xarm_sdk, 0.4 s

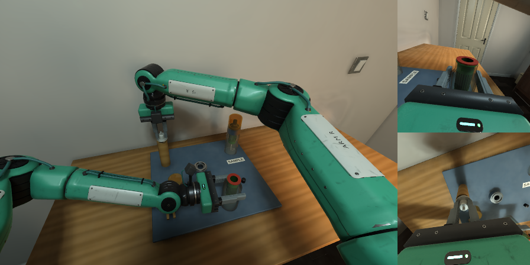R 637 42 168, 0 -1 -100, -1 -100 1, 20. L 415 -183 101, 0 -100 -2, -100 0 -1, 57. Camera 142 -15 531, 79 -14 -60, -17 -99 0
right.set_servo_cartesian([636.6, 41.6, 168.1, 179.4, -0.2, -0.4])
right.set_gripper_position(158)
left.set_servo_cartesian([415.3, -182.7, 101.3, -158.7, -89.0, -111.6])
left.set_gripper_position(438)

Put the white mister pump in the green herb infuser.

right.set_servo_cartesian([636.2, 42.8, 253.5, 179.4, -0.3, -0.4])
right.set_gripper_position(119)
left.set_servo_cartesian([415.3, -182.4, 99.5, -166.2, -88.7, -104.1])
left.set_gripper_position(376)
